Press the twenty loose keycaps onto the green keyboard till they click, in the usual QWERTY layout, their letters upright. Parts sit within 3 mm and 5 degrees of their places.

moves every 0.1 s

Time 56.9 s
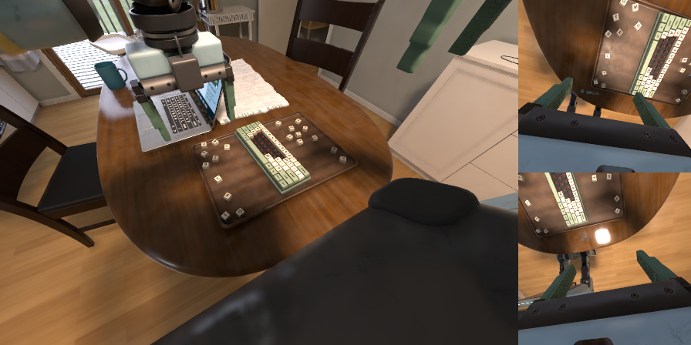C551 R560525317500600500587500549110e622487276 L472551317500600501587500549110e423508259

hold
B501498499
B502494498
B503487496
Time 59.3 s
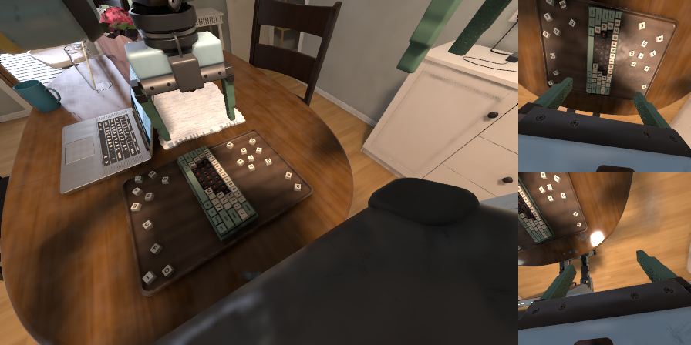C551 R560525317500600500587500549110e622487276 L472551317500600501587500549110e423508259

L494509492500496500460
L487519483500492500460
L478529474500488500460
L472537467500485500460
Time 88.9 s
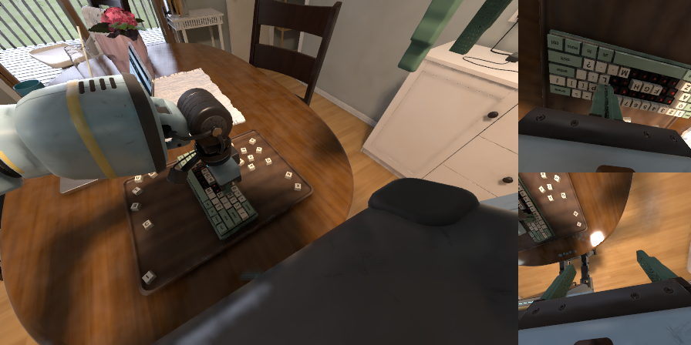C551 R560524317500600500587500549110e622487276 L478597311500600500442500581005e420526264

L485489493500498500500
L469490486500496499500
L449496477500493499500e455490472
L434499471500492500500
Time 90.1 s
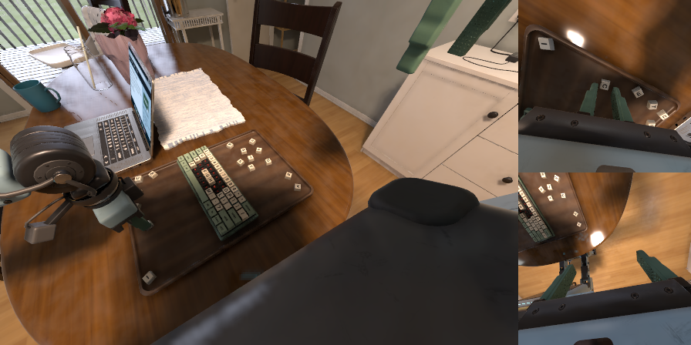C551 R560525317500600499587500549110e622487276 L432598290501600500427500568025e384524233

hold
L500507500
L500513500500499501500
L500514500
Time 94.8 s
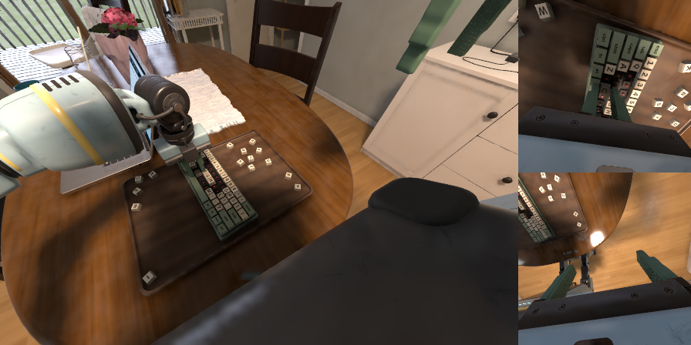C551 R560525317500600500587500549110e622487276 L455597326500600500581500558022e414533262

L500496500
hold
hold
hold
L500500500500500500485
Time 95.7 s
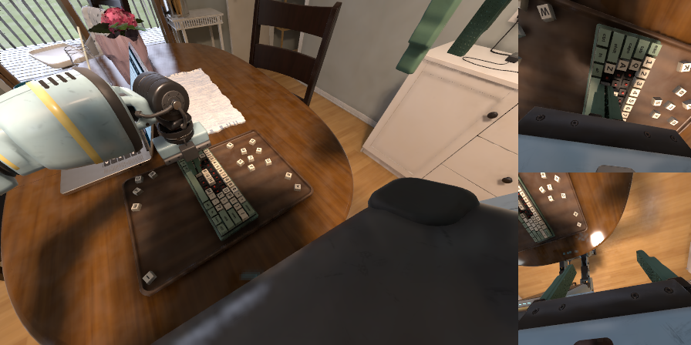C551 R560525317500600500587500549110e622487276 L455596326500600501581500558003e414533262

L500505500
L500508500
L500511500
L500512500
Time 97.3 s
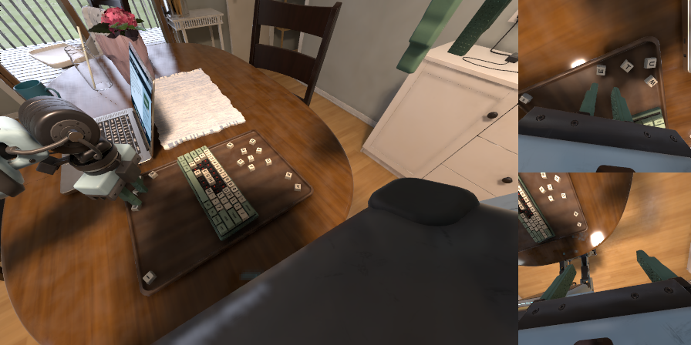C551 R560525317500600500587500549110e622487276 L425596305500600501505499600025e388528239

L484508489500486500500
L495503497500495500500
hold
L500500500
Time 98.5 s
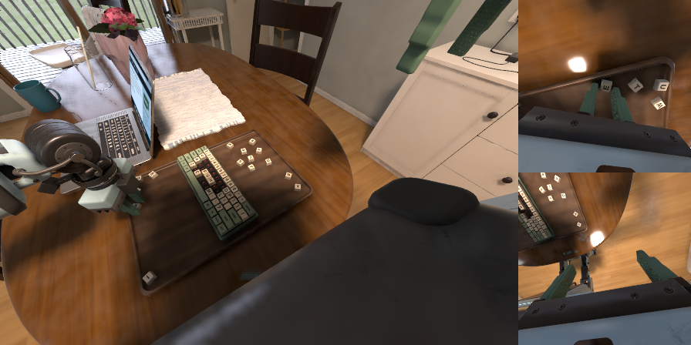C551 R560525317500600500587500549110e622487276 L421604302500600501492499600025e385532236

L500500500500500500487
hold
hold
hold
hold
L500500500500500500493
L500500500500500500504
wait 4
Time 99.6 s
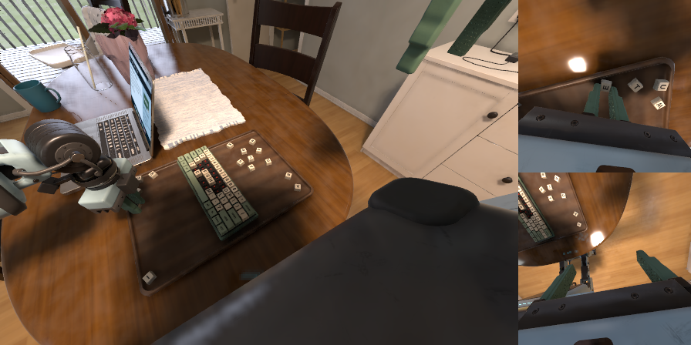C551 R560525317500600500587500549110e622487276 L421604302500600501492499600017e385532236

L500488500
L501477501500499500500
L506473506500490500500
L513477512500479500500
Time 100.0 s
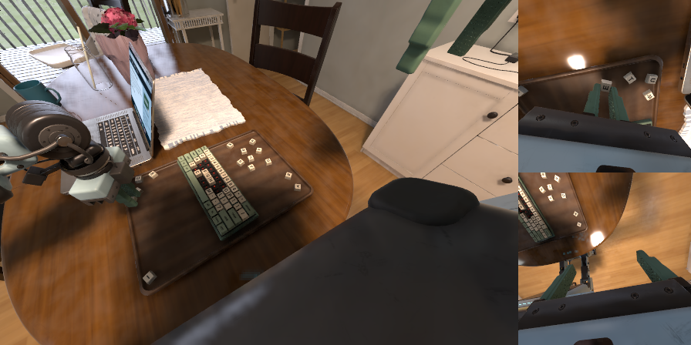C551 R560525317500600500587500549110e622487276 L422597303500600501486499599017e386528237

L522486519499467500500e519488520
L528495524500458500500
L530500526500454501500
L530499526501453501500
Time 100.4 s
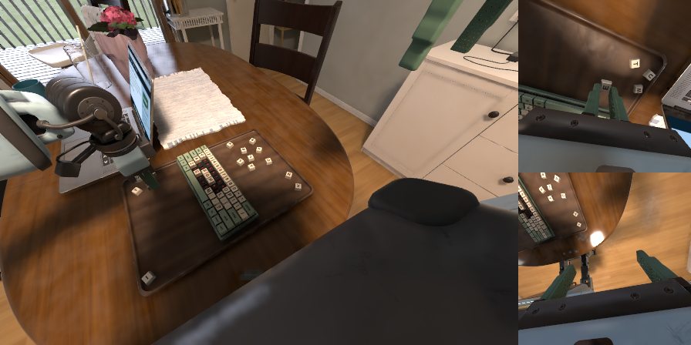C551 R560524317500600500587500549110e622487276 L434592314499600500428500570017e396524247

L531501526500453500500
L531501526501453500500
L531500526501453500500
L531500526501452500500e537499523
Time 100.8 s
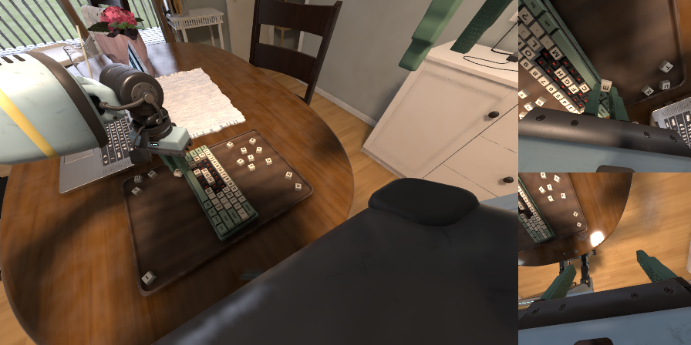C551 R560524317500600500587500549110e622486276 L445592324499600500401499516017e409525257

L531501526500452500500e539501521
L529502525500454500500e539504519
L524505520500463500500
L517505515501473500500
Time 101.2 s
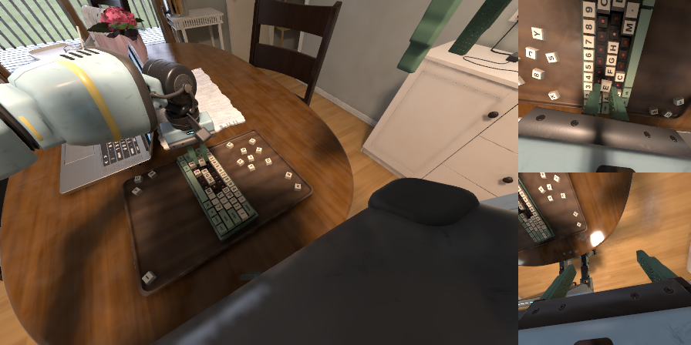C551 R560524317500600500587500549110e622487276 L458594335500600500414499449017e425527266

L509503508501485500500
hold
L500500500
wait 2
L500503500
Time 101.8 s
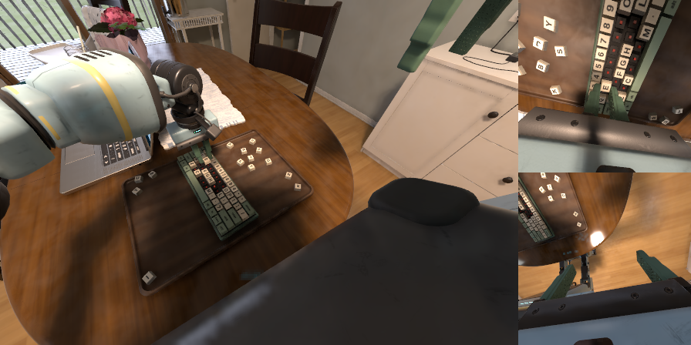C551 R560524317500600500587500549110e622487276 L460595336500600500419500442017e429528267

L500505500
L500506500
L499505500500500500510
L500503500500500500505
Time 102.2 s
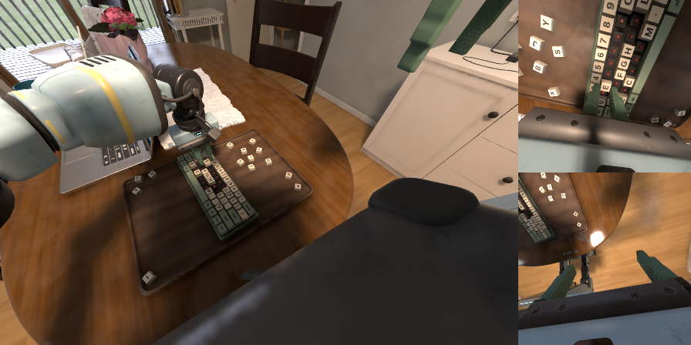C551 R560524317500600500587500549110e622487276 L460597336500600500419500442025e429529267

hold
L502498497
L504496494
L503496495
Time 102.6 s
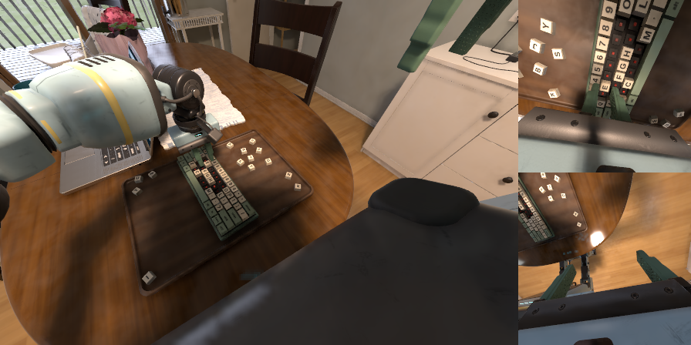C551 R560524317500600500587500549110e622487276 L461596335500600500419500442022e428528267

L501499498
hold
hold
L500500500500500500485
hold
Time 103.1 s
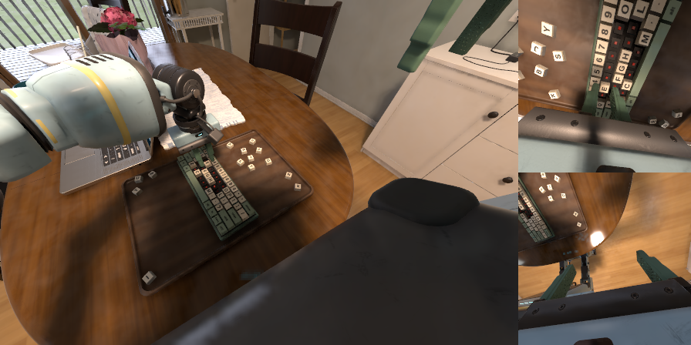C551 R560524317500600500587500549110e622487276 L461596334500600500419500442022e427527266

hold
hold
L500502500
L500505500
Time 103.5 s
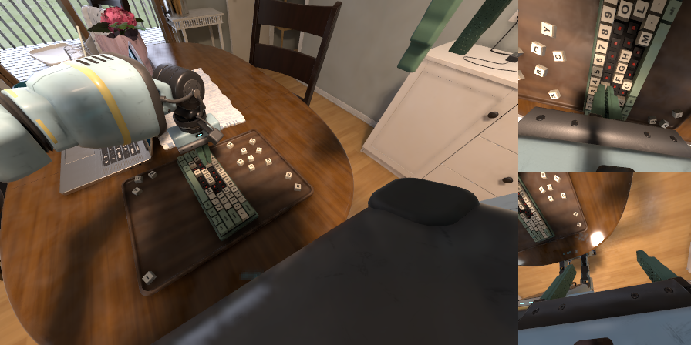C551 R560524317500600500587500549110e622487276 L461596334500600500418500442003e427528266

L500509500
L500511501
L500514500
hold
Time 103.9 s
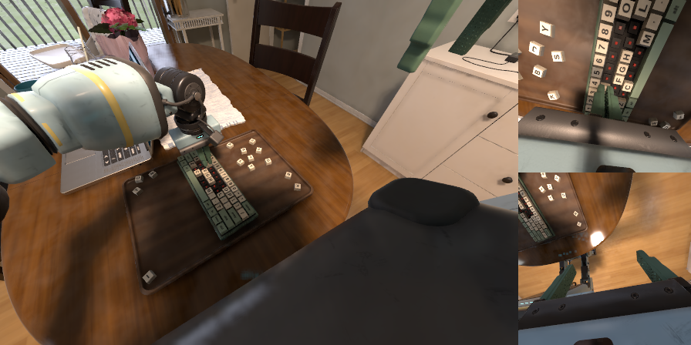C551 R560524317500600500587500549110e622487276 L461597335500600501419500442003e427529267

hold
L500502500499500500522
L498492499
L486489493500503500500
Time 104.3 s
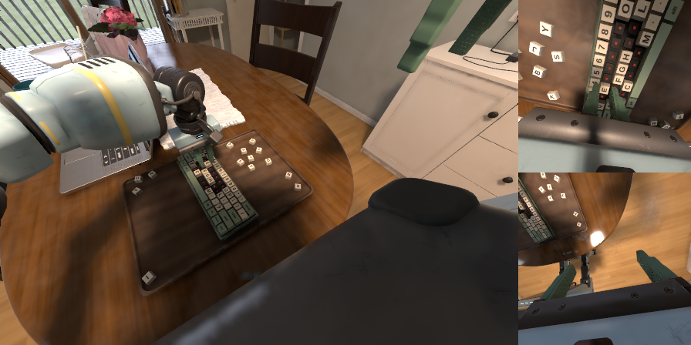C552 R560524317500600499587500549110e622487276 L461596334500600500419500442025e427528266

L471490484500507500500
L451495477500511500500
L435499475500514500500
L426503477500515500500e450498469
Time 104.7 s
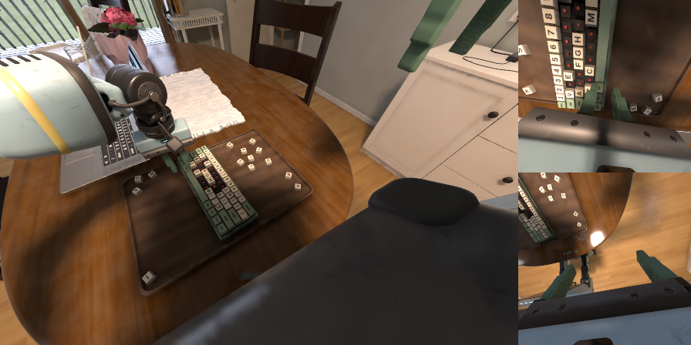C551 R560524317500600500587500549110e622487276 L441594326500600501411500455025e409524257

L425506483499515500500e460501470
L434510493499512500500
L449512502500509500500
L472508504
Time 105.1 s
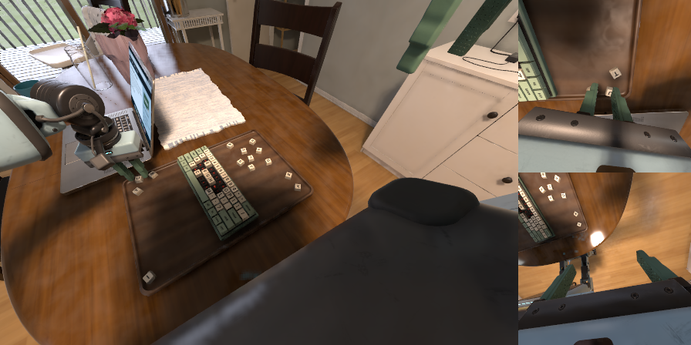C551 R560525317500600500587500549110e622487276 L416597321500600500405500470025e397527249

L491503502
hold
hold
L500506500
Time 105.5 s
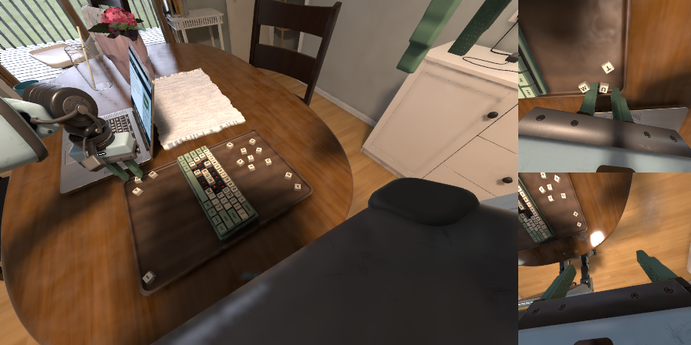C551 R560525317500600500587500549110e622487276 L411599322500600500404500473025e396528248

L500512501
L500514501
L500511500
L500506500
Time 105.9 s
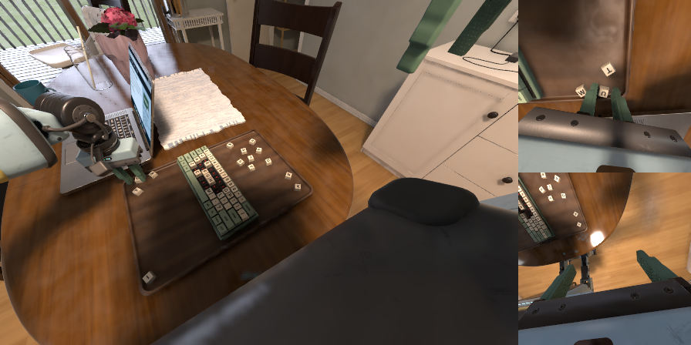C551 R560525317500600500587500549110e622487276 L411603322500600500404500473025e397531249

hold
L501500500
L501500500500500500487
L500500500
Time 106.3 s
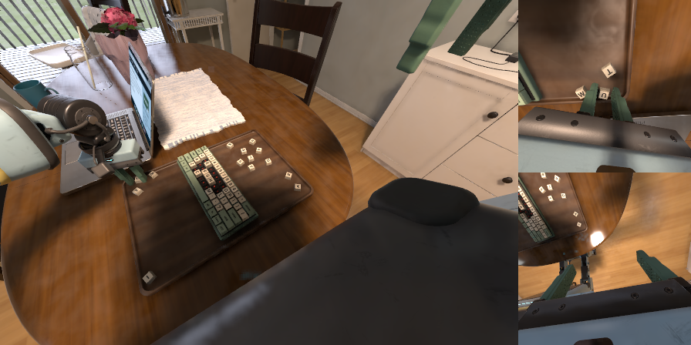C551 R560525317500600500587500549110e622487276 L411604322500600500404500472021e397531249

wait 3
L500500500500500500494
hold
hold
L500488500
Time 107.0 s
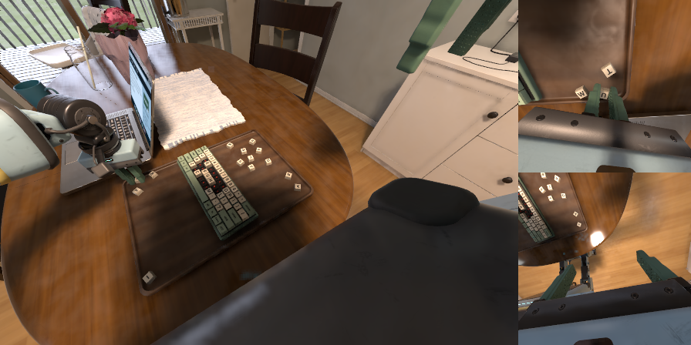C551 R560525317500600500587500549110e622487276 L411604322500600500404500472016e397531249

L503477500500501500500
L515473499500508500500
L530477497500518500500
L548486496499529500500
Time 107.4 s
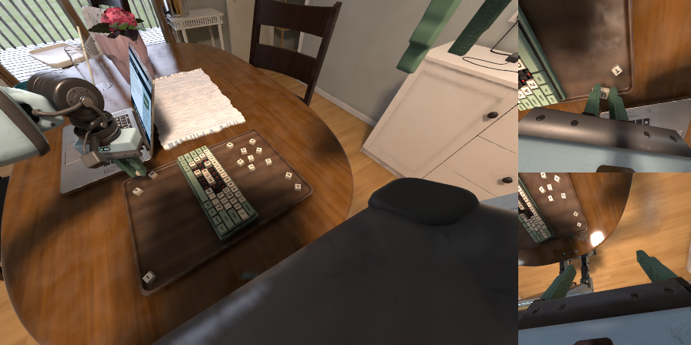C551 R560525317500600500587500549110e622487276 L418594322500600501401500485016e397526249

L561495495499537500500
L568500495500541500500
L569501494500541499500e525498518
L570502494500541499500e530498520
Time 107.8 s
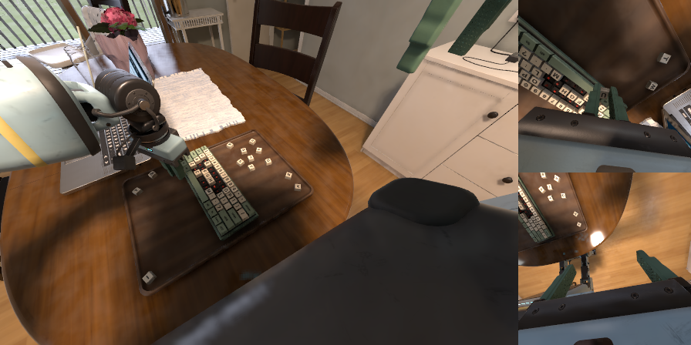C551 R560524317500600500587500549110e622487276 L449593319500600500413500548016e406524255

L567503494500540500500
L554504496500532500500
L539505497500523499500
L520503498500512499500
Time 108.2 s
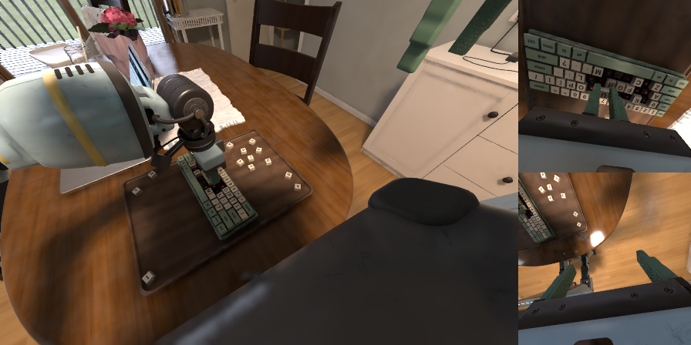C551 R560524317500600500587500549110e622487276 L470594318500600500441500581016e418526262

hold
L500500500500501500500
L500500500500500500500
hold
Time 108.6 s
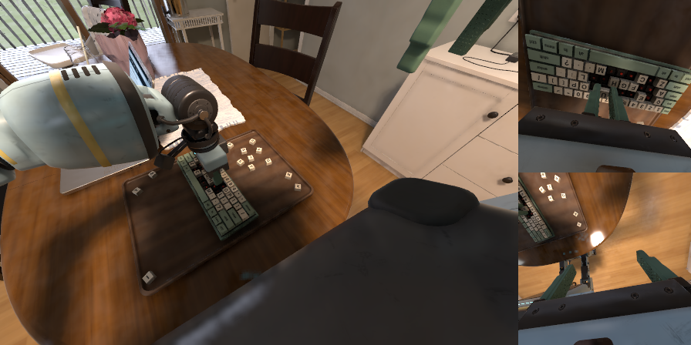C551 R560524317500600500587500549110e622487276 L471595318500600500442500581016e419526263

L500503501
L499506501
L499506500
L500505500500500500510
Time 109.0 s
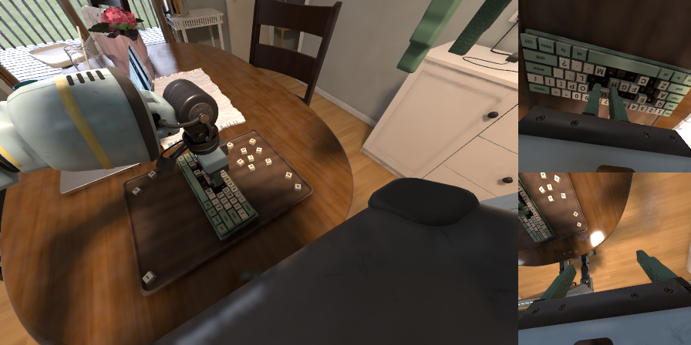C551 R560524317500600500587500549110e622487276 L470596318500600500442500581016e419527263

L500503500500500500506
hold
hold
hold
L503498502
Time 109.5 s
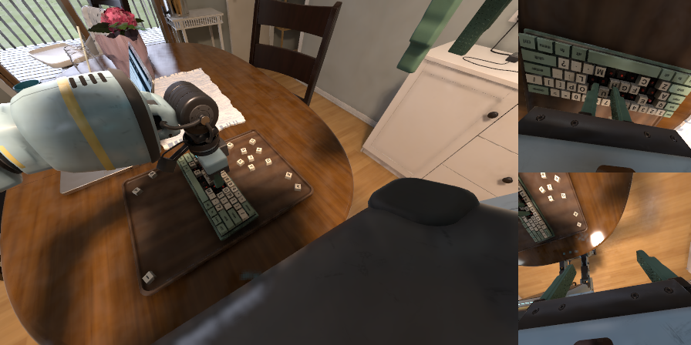C551 R560524317500600500587500549110e622487276 L470597318500600500442500581022e419527263

L506496504
L505497503
L502499501
hold
hold
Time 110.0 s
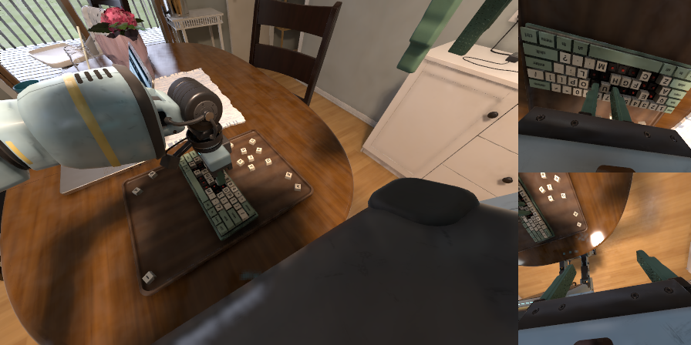C551 R560524317500600500587500549110e622487276 L472596319500600500442500581022e421527264

L500500500500500500484
hold
hold
hold
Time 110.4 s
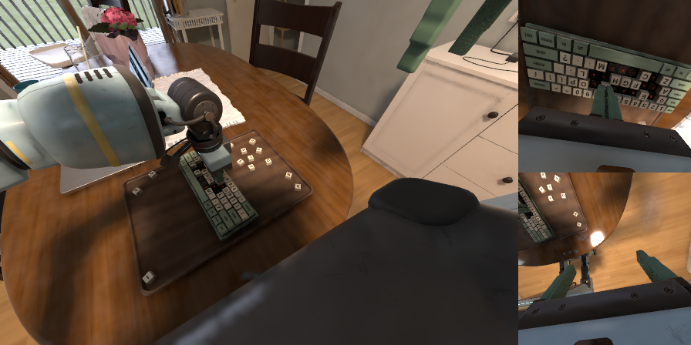C551 R560524317500600500587500549110e622487276 L472596319500600500442500581002e421527264

L500502500
L500505500
L500509500
L500511500
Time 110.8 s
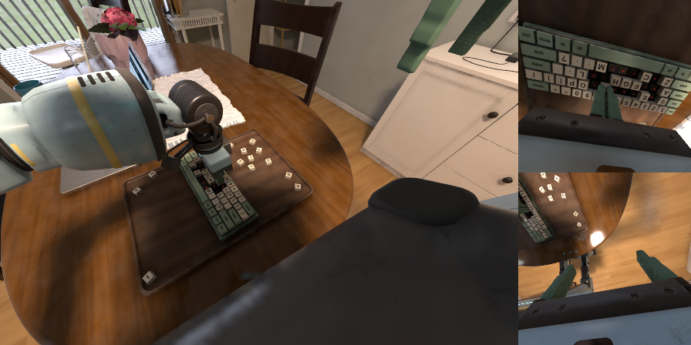C551 R560524317500600500587500549110e622487276 L472597319500600501442499581002e421528264

L500514500
hold
hold
L499502500499500500523
L497492500
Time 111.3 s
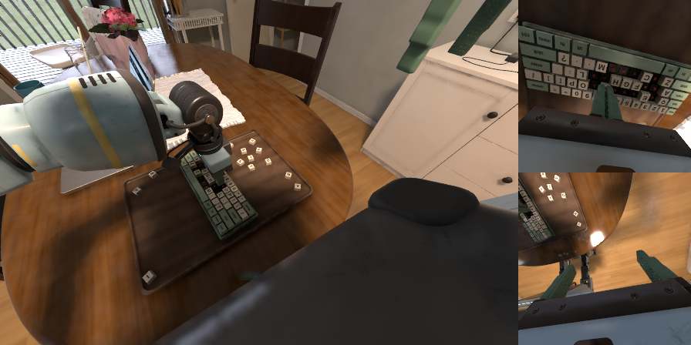C551 R560525317500600500587500549110e622487276 L472597319500600501442499581002e421528265

L486489499500497500500
L471490497500493500500
L452496496500488500500
L439498496500485500500e463494477
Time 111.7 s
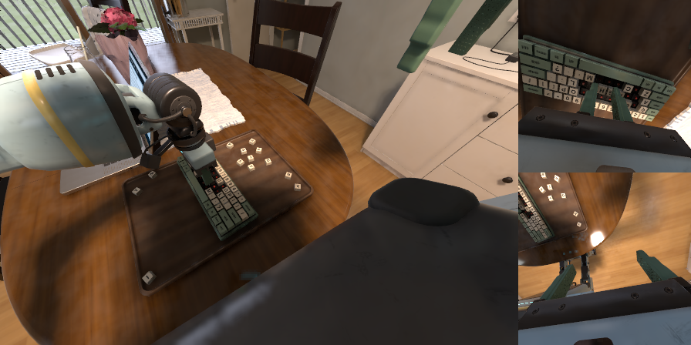C551 R560524317500600500587500549110e622487276 L460594318500600500434500575025e412526260

L433499495500484500500
L433500494500484500500
L432504494500484500500
L435506494500484500500
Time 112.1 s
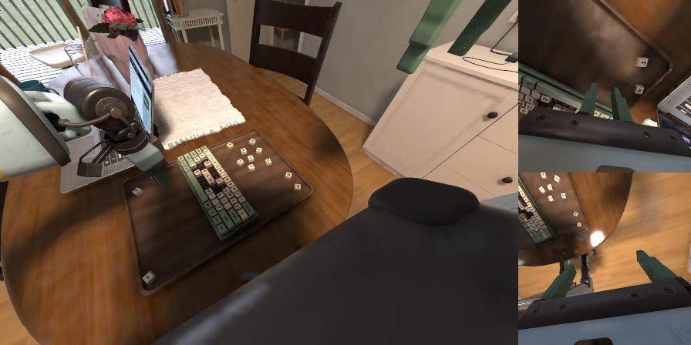C551 R560525317500600500587500549110e622487276 L432594316500600500418500557025e397526249

L446510495500487501500
L462511497500491501500
L480508499500495500500
hold
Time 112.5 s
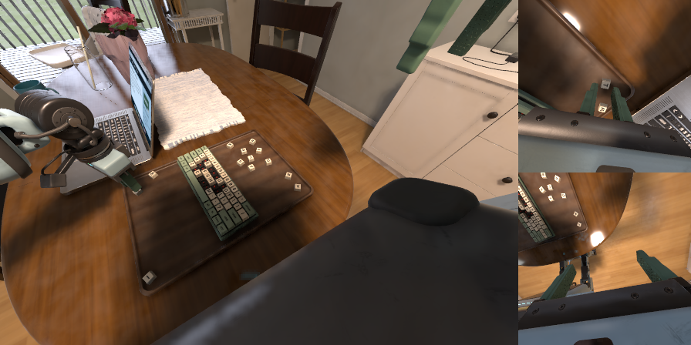C551 R560525317500600500587500549110e622487276 L414598314500600500411500545025e390529242

hold
hold
hold
L500507500500501500500
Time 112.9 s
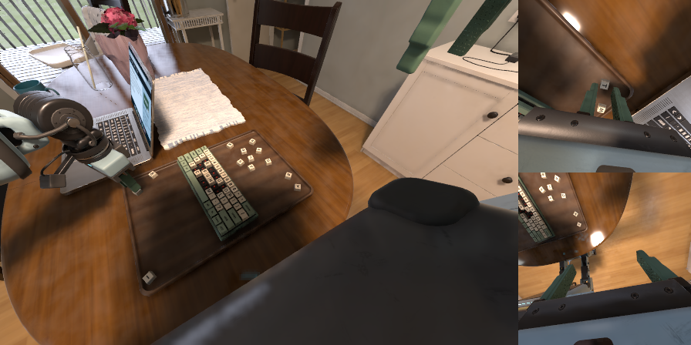C551 R560525317500600500587500549110e622487276 L414598314500600500410500545025e390529242

L500513500
L500514500500501500500e502504504
L500511500
hold
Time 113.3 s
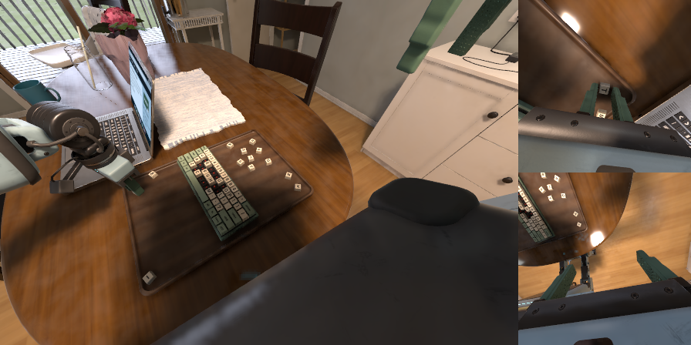C551 R560525317500600500587500549110e622487276 L414603314500600500411500546025e391530243

hold
L500500500
L500500500500500500487
hold
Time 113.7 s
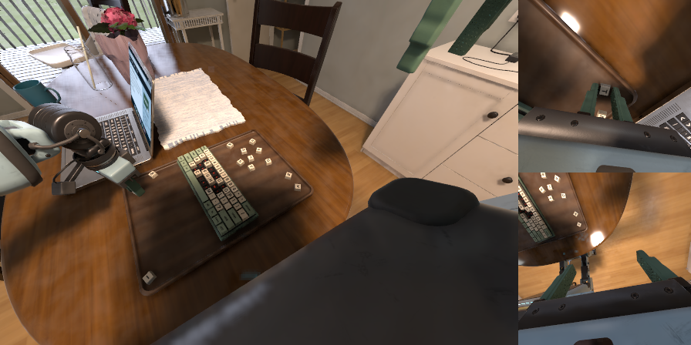C551 R560525317500600500587500549110e622487276 L414604314500600500411500546017e391531243

hold
hold
L500500500500500500494
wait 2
L500489500
L502478500500502500500
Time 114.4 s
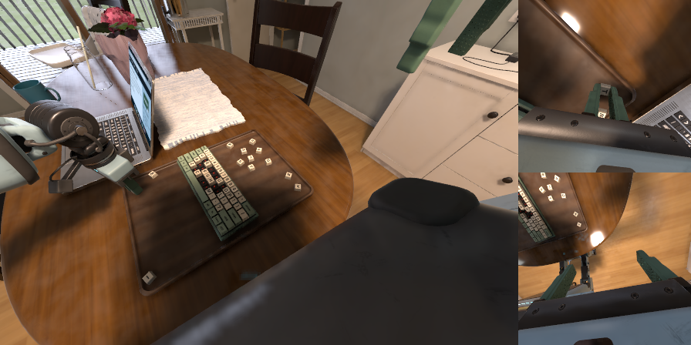C551 R560525317500600500587500549110e622487276 L414602314500600500411500546016e391530243

L511473503500511500500
L521477505500523500500
L534486509500538500500
L544495511500549500500
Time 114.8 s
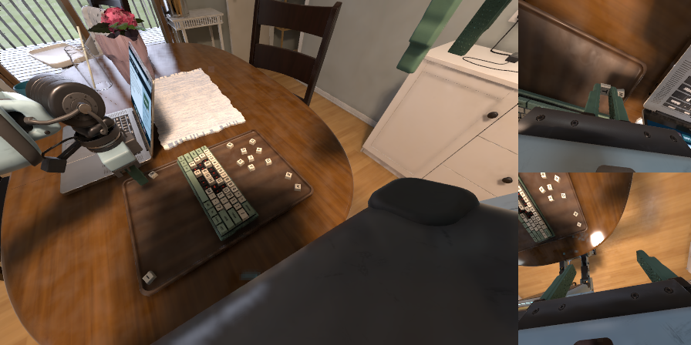C551 R560525317500600500587500549110e622487276 L423593316500600501431500572016e394526246

L549500511500554500500e525502524
L549500511500555500500e527502523
L549500512500555500500e529502522
L548501512500555500500
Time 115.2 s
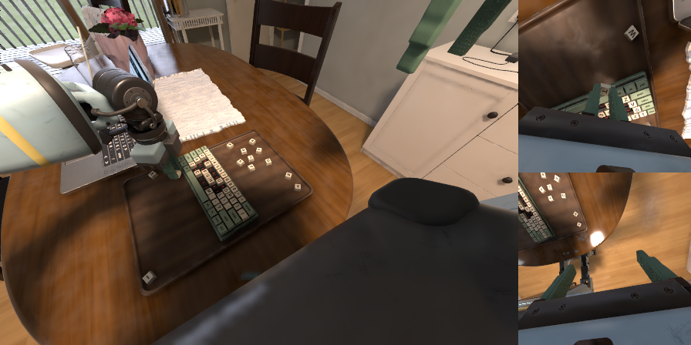C551 R560525317500600500587500549110e622487276 L446593322500600500514500599016e405527256

L549502512500555500500
L547503511501553500500
L538504509500544499500
L528505506500533499500
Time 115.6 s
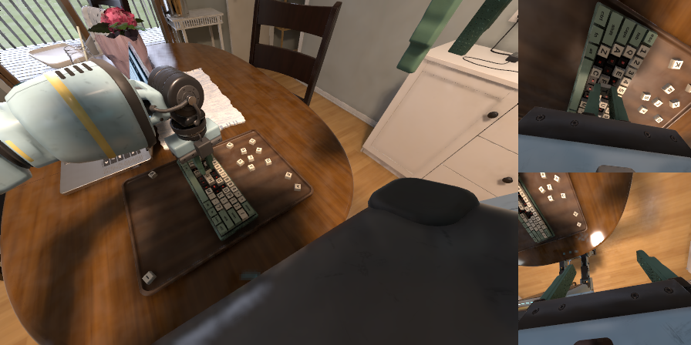C551 R560524317500600500587500549110e622487276 L464594326500600500575500566016e419531264

L514503504500517500500
hold
L500500500500501500500
hold
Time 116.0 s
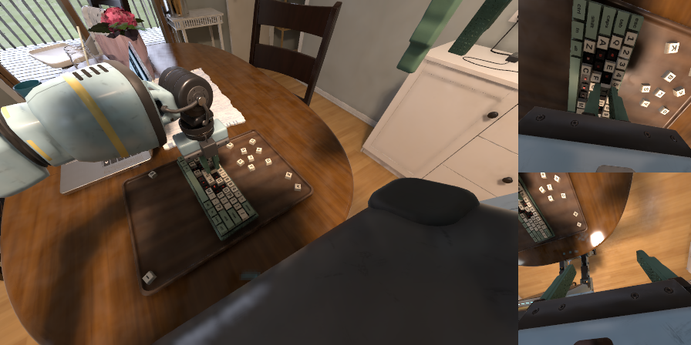C551 R560524317500600500587500549110e622487276 L467595327500600500582500558016e422532265

hold
L500503500
L500506500
L500506500
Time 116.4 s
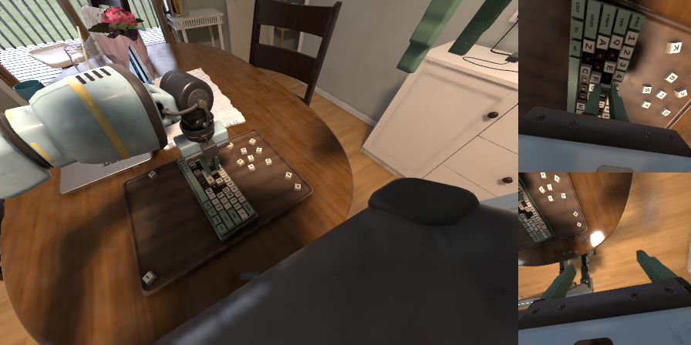C551 R560524317500600500587500549110e622487276 L467596327500600500581500558016e422533265

L499505501501500500510
L499503501501500500506
L500501500
hold
hold
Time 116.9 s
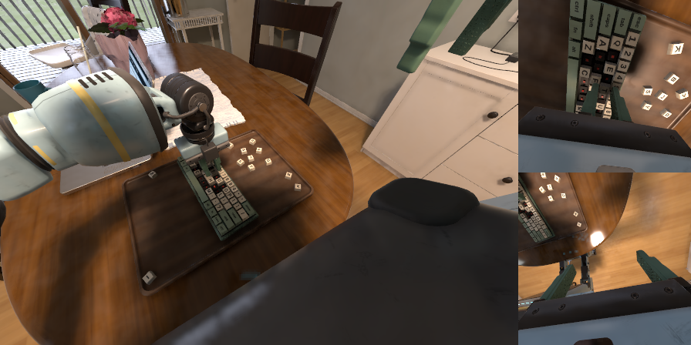C551 R560524317500600500587500549110e622487276 L466597327500600501581500558022e422533265

L500497500
L500496500
L500497500
L500499500
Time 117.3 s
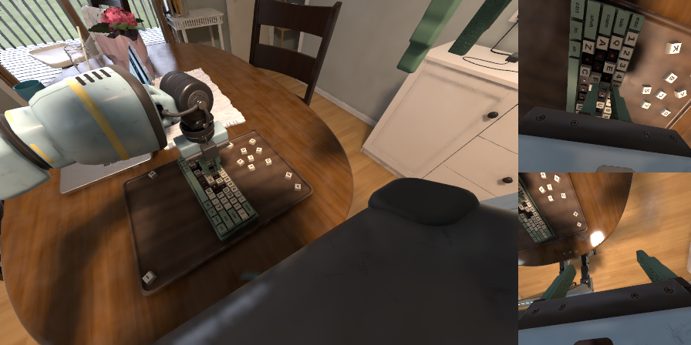C551 R560524317500600500587500549110e622487276 L466596327500600501581500558022e422533265

hold
hold
L500500500500500500484
hold
hold
